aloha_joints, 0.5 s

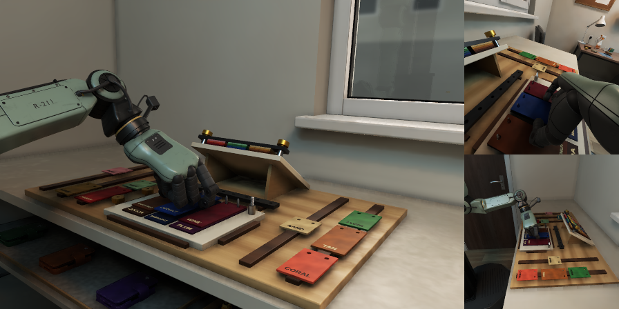R joints 15 -4 106 -38 -85 98, 479 -237 36, 35 -11 -93, -30 -95 0, 29, tips 21 23 130, 22 89 130, 8 53 78, -13 50 70. Torso joints 701. Camera -167 -533 277, 93 31 -20, 32 -95 3
[0.256, -0.068, 1.856, -0.665, -1.478, 1.702, 0.25, 0.021, 0.023, 0.130, 0.022, 0.089, 0.130, 0.008, 0.053, 0.078, -0.013, 0.050, 0.070, 0.701]

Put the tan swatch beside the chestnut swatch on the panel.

[0.256, -0.067, 1.860, -0.665, -1.482, 1.699, 0.28, 0.021, 0.021, 0.133, 0.021, 0.092, 0.134, 0.008, 0.052, 0.084, -0.013, 0.049, 0.075, 0.701]
